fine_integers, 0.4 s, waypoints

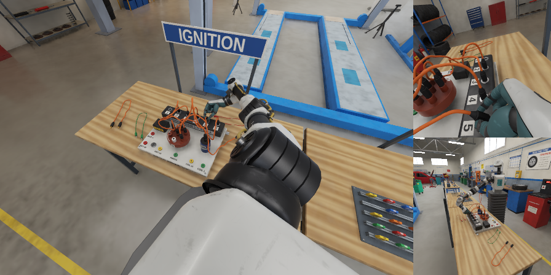R 387 -524 118, -2 77 -64, 100 0 -3, 2, tips 11 36 123, 16 60 125, 7 45 62, -10 43 56, -22 42 51. Base. Head -52 55. Camera 35 -64 736, 35 -45 -82, -79 -61 0
38662,-52354,11791,-17027,-16832,-7677,154,1121,3597,12332,1629,5989,12547,677,4513,6243,-1008,4337,5584,-2187,4202,5069,0,0,0,-9127,9612

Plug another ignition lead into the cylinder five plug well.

38716,-52373,12747,-17026,-16814,-7674,0,2380,7188,10461,2327,2367,10540,674,4519,6241,-1019,4361,5565,-2148,4202,5067,-12,14,1,-9124,9612
